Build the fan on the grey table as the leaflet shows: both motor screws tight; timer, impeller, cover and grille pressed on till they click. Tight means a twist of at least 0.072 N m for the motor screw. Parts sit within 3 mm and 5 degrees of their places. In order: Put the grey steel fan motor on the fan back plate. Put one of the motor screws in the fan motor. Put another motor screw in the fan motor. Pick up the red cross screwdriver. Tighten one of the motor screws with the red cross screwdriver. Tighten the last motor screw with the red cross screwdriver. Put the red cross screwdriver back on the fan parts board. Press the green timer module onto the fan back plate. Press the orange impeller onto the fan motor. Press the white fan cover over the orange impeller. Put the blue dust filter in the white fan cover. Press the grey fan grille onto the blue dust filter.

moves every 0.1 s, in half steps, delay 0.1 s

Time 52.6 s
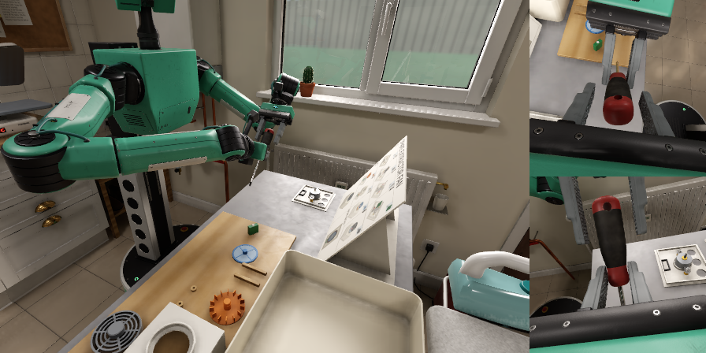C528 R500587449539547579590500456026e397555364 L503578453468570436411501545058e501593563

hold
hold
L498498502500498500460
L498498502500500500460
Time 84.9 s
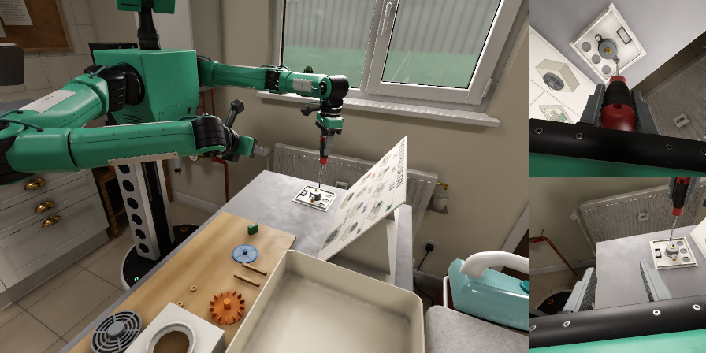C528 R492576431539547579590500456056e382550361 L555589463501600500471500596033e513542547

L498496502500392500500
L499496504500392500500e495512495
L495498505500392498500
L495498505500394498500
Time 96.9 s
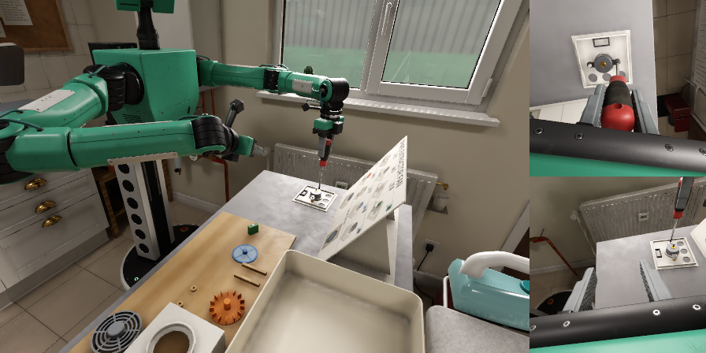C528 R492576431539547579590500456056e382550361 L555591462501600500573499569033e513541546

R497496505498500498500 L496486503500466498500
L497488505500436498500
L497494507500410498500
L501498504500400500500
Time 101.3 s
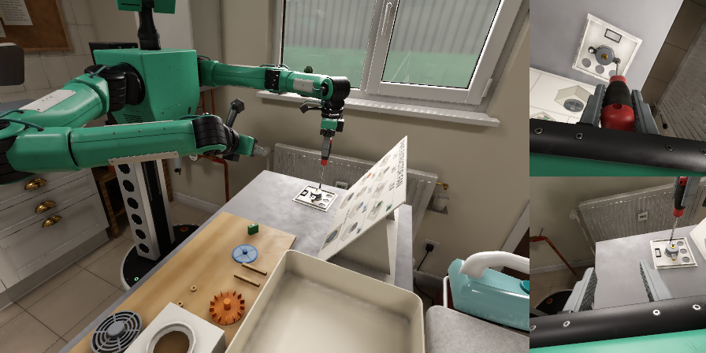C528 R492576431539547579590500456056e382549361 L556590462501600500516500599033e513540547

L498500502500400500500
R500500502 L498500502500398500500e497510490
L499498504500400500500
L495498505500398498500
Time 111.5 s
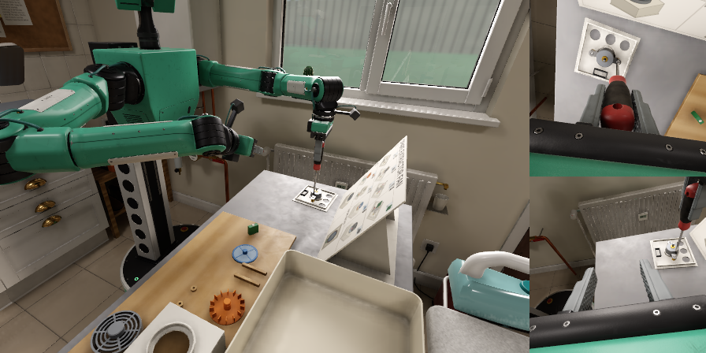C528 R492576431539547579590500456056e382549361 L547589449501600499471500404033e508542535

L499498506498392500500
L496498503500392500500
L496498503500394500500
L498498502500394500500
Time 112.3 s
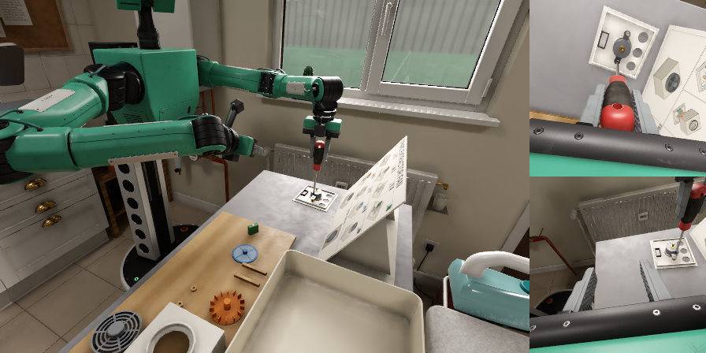C528 R492576431539547579590500456056e382549361 L547589449501600499594498466033e508544535

hold
L498496502500498500500
L498500500500484500500e492510487
L496504501500472500500
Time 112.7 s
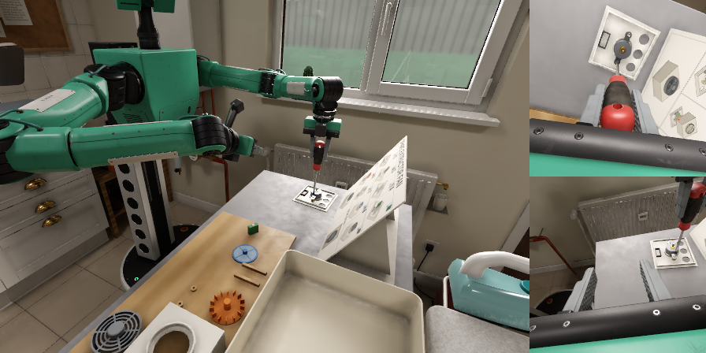C528 R492576431539547579590500456056e382549361 L547589449501600499595499467033e508544535

L496508503500480500500
L498508502500502500500
L499506504500546500500
L498504502500588500500
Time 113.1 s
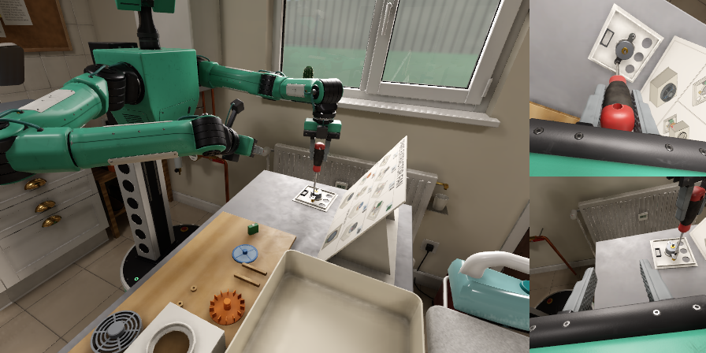C528 R492576431539547579590500456056e382550361 L547590449501600499598499478033e508546534

L498502502500606500500
L498502502500608500500
L498502502500608500500
L494502503500610498500
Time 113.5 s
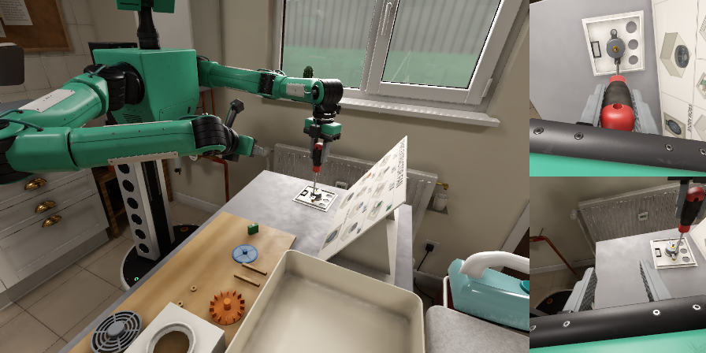C528 R492576431539547579590500456056e382550361 L547590449501600500557499418033e508544534

L494502503500610498500
L497502505500610500500
L501502504500610502500
L501502504500610502500
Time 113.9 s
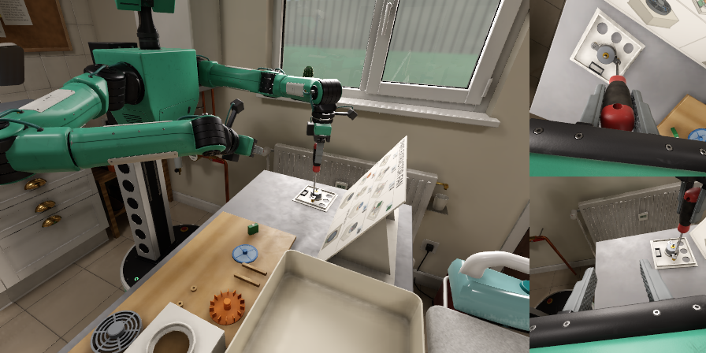C528 R492576431539547579590500456056e382550361 L547590449502600499478500402033e508543535

L499502504500610500500
L498502502500610500500
L499502504500608500500
L496502503500608500500
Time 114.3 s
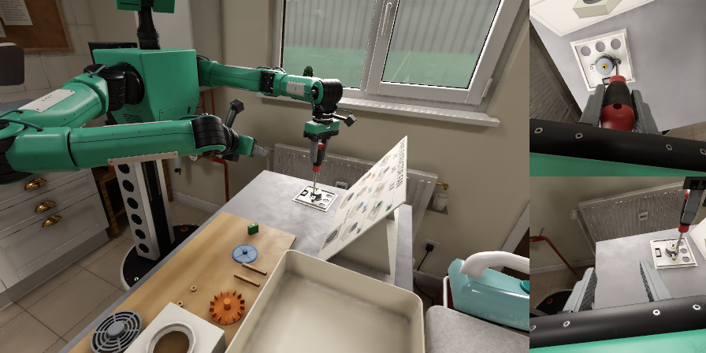C528 R492576431539547579590500456056e382550361 L547590449501600500412501452033e508542535

L499502504500610500500
L497502505500610500500
L497502505500608500500
L499502504500610500500
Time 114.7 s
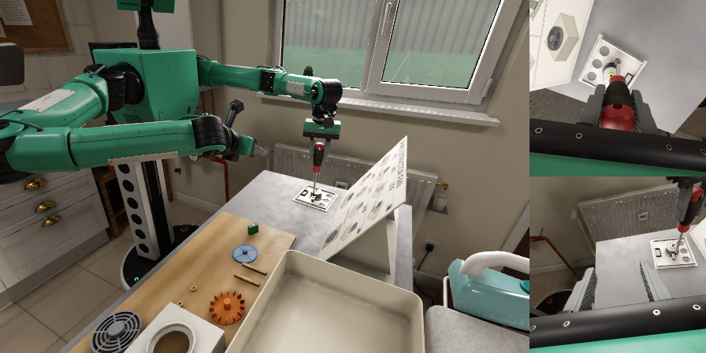C528 R492576431539547579590500456056e382550361 L547590449502600499409502542033e509541536

L501502504500610502500
L499502504500610500500
L498502502500610500500
L499502504500606500500
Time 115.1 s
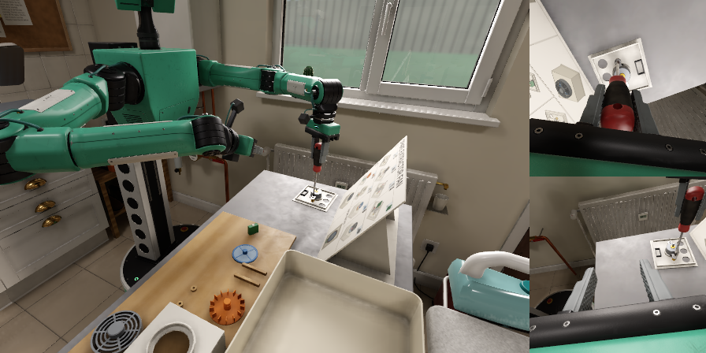C528 R492576431539547579590500456056e382550361 L547590449501600499470501596033e509540536

L498502502500592500500
L498500502500572500500
L498494502500542500500
L498488502500512500500
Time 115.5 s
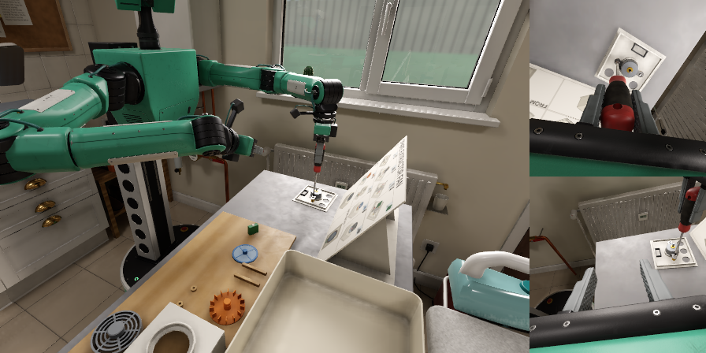C528 R492576431539547579590500456056e382550361 L547590449501600499532501595033e508539536

L499488504500486500500
L497490505500464500500
Re506502501 L497494505500434500500e497508492
L498496502500406500500
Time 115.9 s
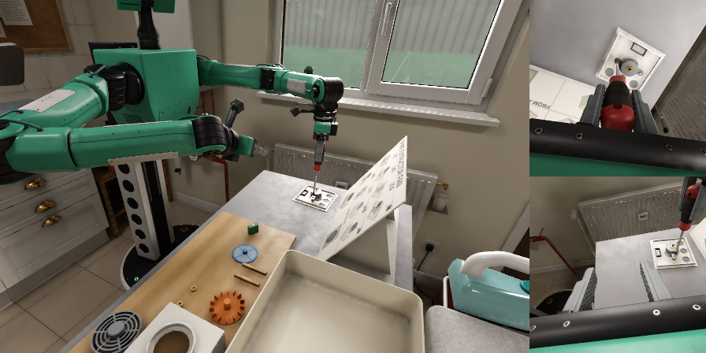C528 R492576431539547579590500456056e382550361 L547589449501600499514501599033e508539535

L498498502500396500500
L498498502500394500500
L496498503500392500500
L497498505500392500500
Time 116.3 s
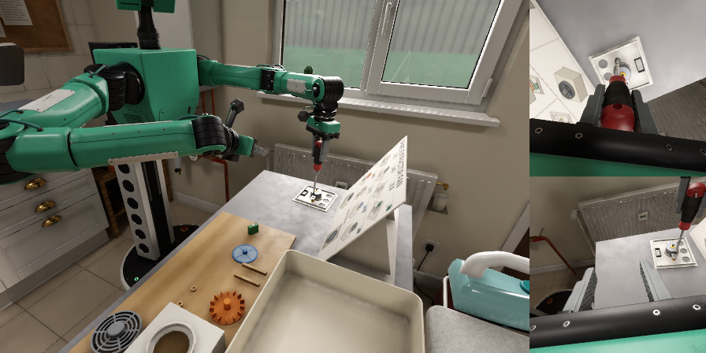C528 R492576431539547579590500456056e382550361 L547589449501600500438501579033e508540535

L495498507498392498500
L497498505498392498500
L498498500500394500500
L498496500500394502500
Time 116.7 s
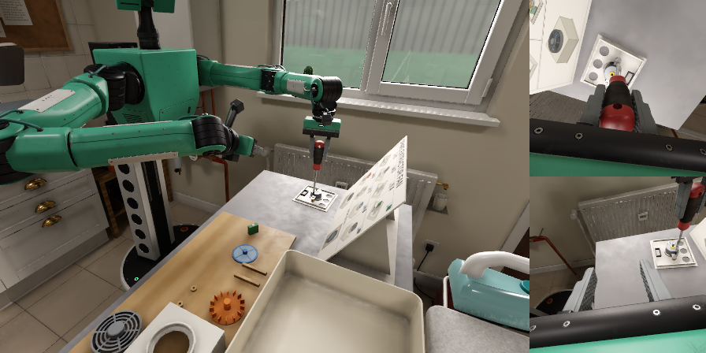C528 R492576431539547579590500456056e382550361 L547589449501600499402502518033e509540536

L496496503500394500500
L499498504500392500500e495512493
Re504498499 L499498506498392500500
L499498504500392500500
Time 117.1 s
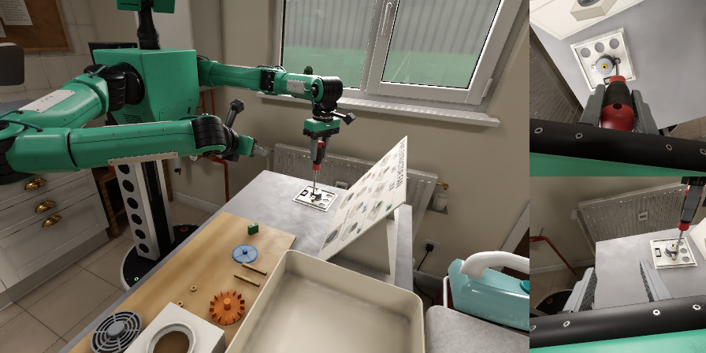C528 R492577431539547579590500456056e382550361 L547589449501600499427500432033e508542536

L499496504500392500500
L496498503500392500500e494510489
L498496502500392500500
L498498502500394500500
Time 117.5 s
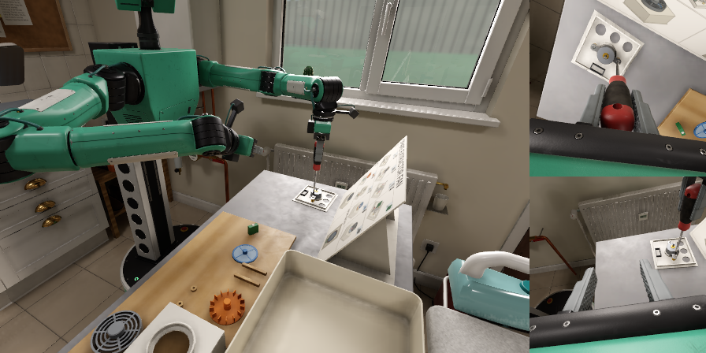C528 R492576431539547579590500456056e382549361 L547589449501600499492499400033e508542535

L498498502500394500500
L498498502500392500500
L498498502500392500500
L497498507498400500500
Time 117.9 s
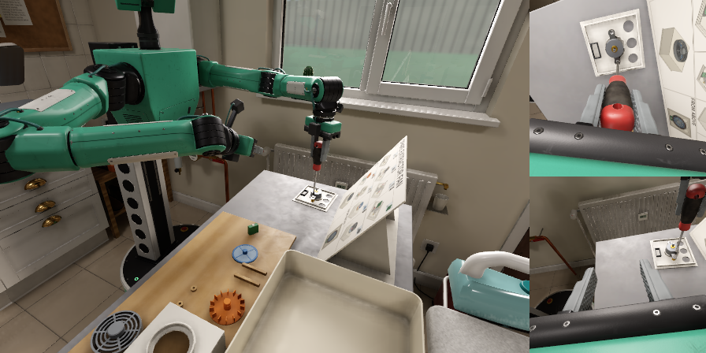C528 R492576431539547579590500456056e382549361 L547589449501600500568499426033e508543535

L497496507498438500500
L499496504
hold
L498498502500500500500
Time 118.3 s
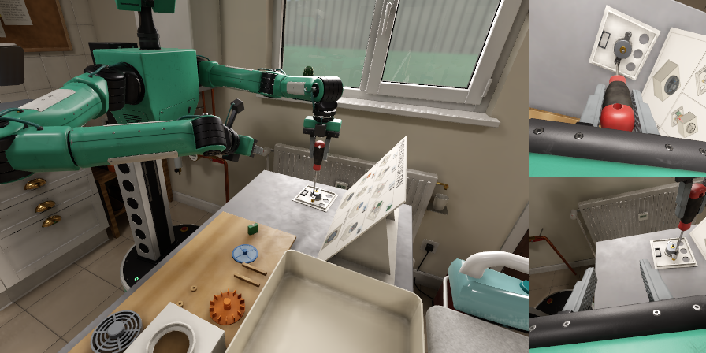C528 R492576431539547579590500456056e382549361 L547589449501600499594499466033e508544535

hold
L498498502500496500500
L499500504500484500500
L499502504500472500500
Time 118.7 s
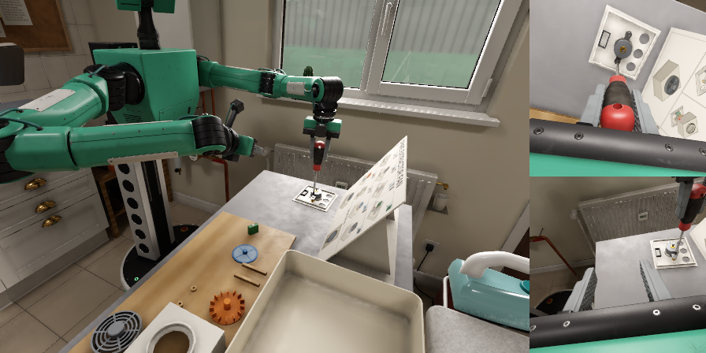C528 R492576431539547579590500456056e382549361 L547589449501600499595499467033e508544535

L498506502500480500500
L498508502500500500500
L498506502500546500500
L497504505500588498500
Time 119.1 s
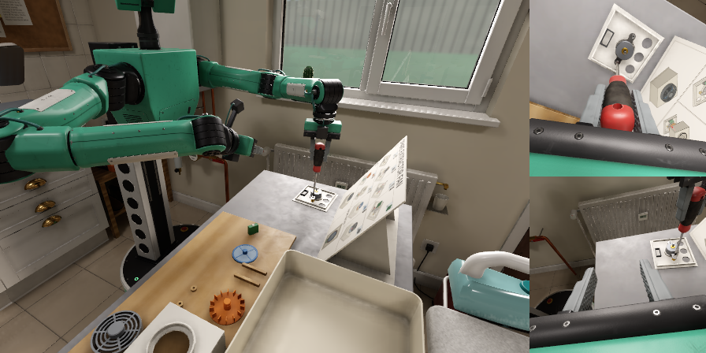C528 R492576431539547579590500456056e382549361 L547591449501600499596499473033e508544534

L497502505500604498500
L501502504500608500500
L501502504500610500500
L497502505500610498500
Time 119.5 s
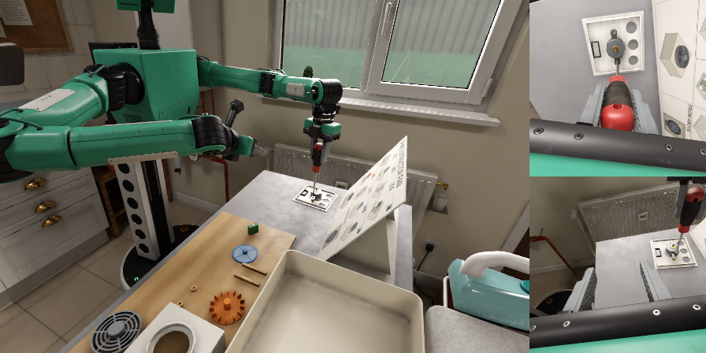C528 R492576431539547579590500456056e382549361 L547591449501600499549499413033e508543535

L497502505500610498500e499504492
L501502504500610500500
L501502504500610500500
L497502505500608498500
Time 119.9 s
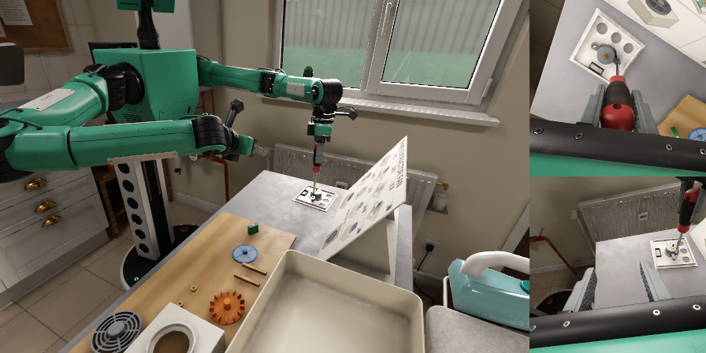C528 R492576431539547579590500456056e382549361 L547591449501600499477499403033e508543535

L497502505500608498500
L501502504500610500500
L498502502502610500500
L496502503502610498500
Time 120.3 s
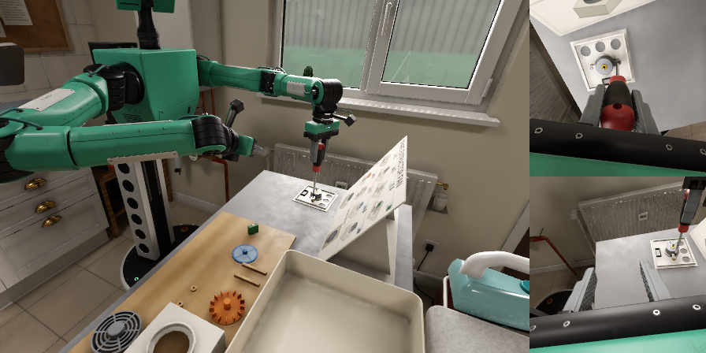C528 R492576431539547579590500456056e382549361 L547591449500600499408500460033e508542535

L497502505500610498500
L499502504500610500500
L501502506500610500500
L501502504500608500500
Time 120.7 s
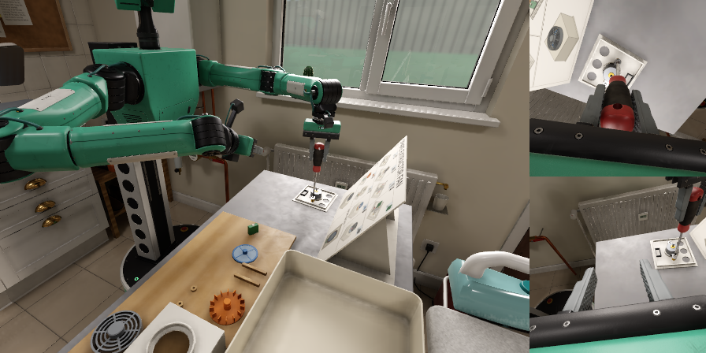C528 R492576431539547579590500456056e382549361 L547591449501600499405501532033e509541536

L500502502502608500500
L498502502502610498500
L499502504500610498500
L497502505500606498500
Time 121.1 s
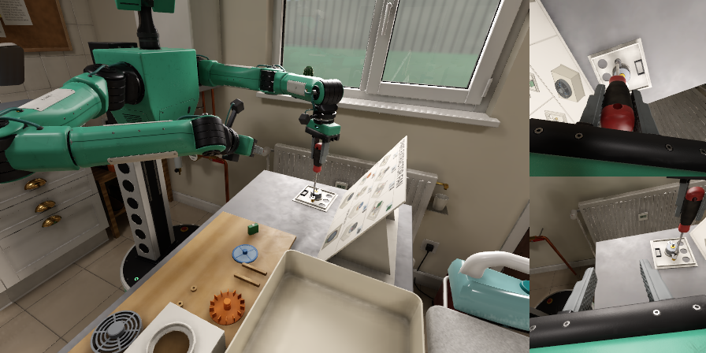C528 R492576431539547579590500456056e382549361 L547591449501600499460501592033e508540535

L501502504500592500500
L501500504500574500500
L497494505500542498500
L497488505
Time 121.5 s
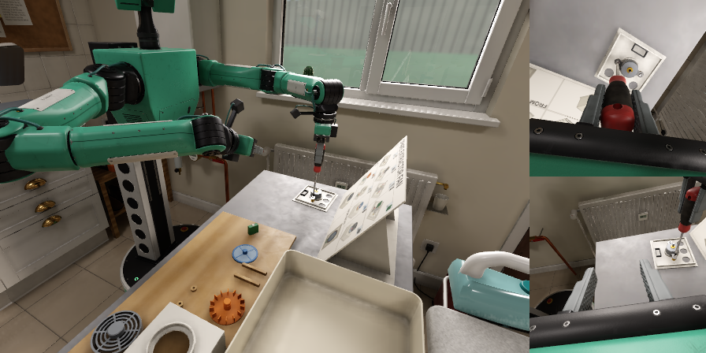C528 R492576431539547579590500456056e382549361 L547591449501600499532501595033e509539536

L499488504500486500500
L496490503500464500500
L496494503500434500500
L498496502500406500500e492508489
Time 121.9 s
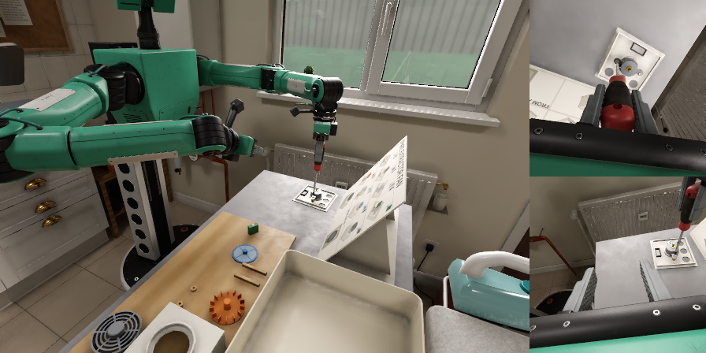C528 R492576431539547579590500456056e382549361 L547589449501600499514501599033e509539536

L498498502500396500500
L497498505498394500500
L499498504498392500500
L498498502500392500500
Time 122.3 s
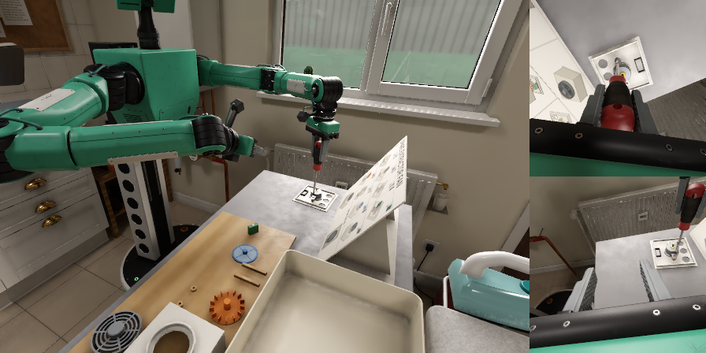C528 R492576431539547579590500456056e382549361 L547589449501600499447501585033e509540536

L496498501500394500500
L497498505498394500500
L499498506498392500500
L498498502500392500500
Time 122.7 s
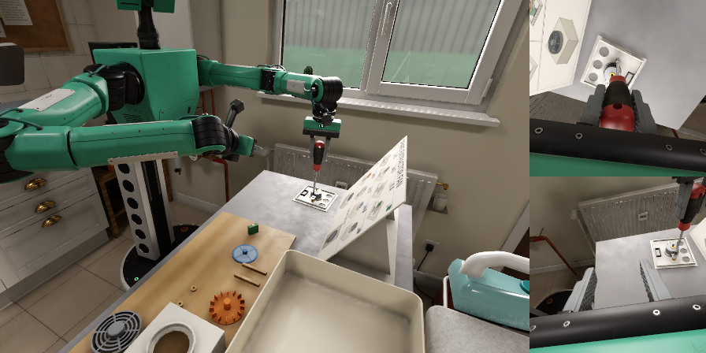C528 R492576431539547579590500456056e382549361 L547589449501600499402501518033e509540536

L496496501500392500500
L496496501500392500500e493512491
L499498506498392500500
L499498504500394500500
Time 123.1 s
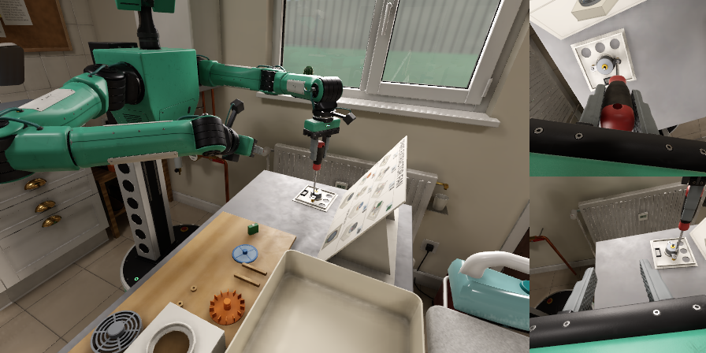C528 R492576431539547579590500456056e382549361 L547589449501600499421501439033e508541535

L498496502500394500500
L498496500500392500500
L499498504500392500500
L499498504500392500500
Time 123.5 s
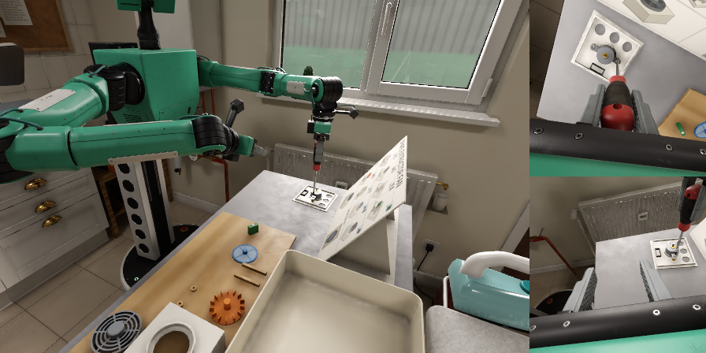C528 R492576431539547579590500456056e382549361 L547589449501600499491500400033e508542535

L499498506498392500500
L499498504498392500500
L498498502500394500500
L498496502500400502500
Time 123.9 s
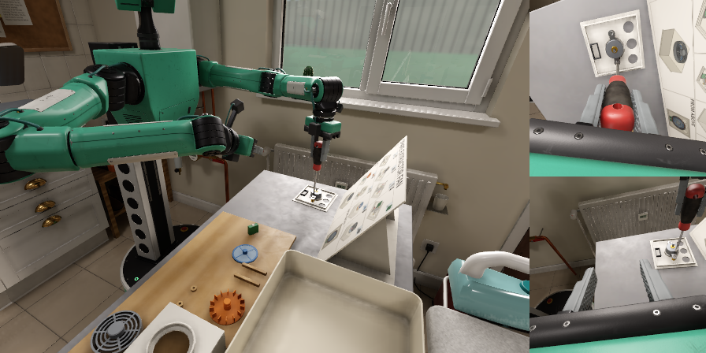C528 R492576431539547579590500456056e382549361 L547589449501600499575499434033e508543535

L496496503500438500500
L498498502500480500500
hold
hold
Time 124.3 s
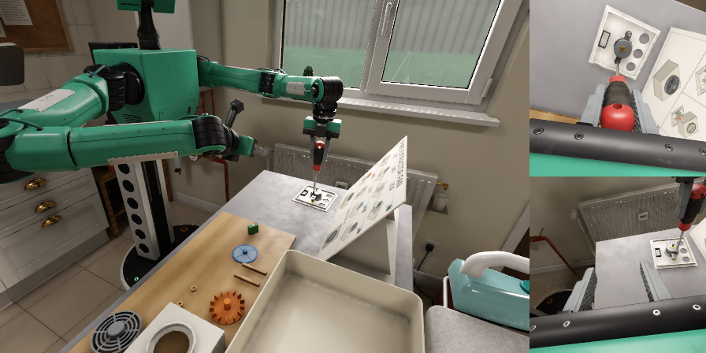C528 R492576431539547579590500456056e382549361 L547589449501600500594499467033e508543534

hold
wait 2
L497496505
hold
hold
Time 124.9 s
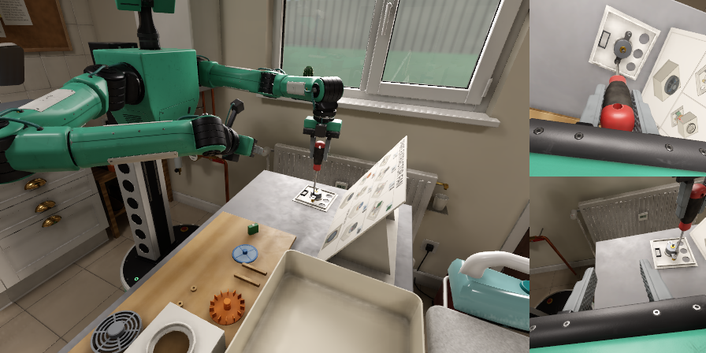C528 R492576431539547579590500456056e382549361 L547589449501600500594499466033e508543535

hold
L498500502500484500500
L498504502500470500500
L499508506498478500500
L499508506498500500500
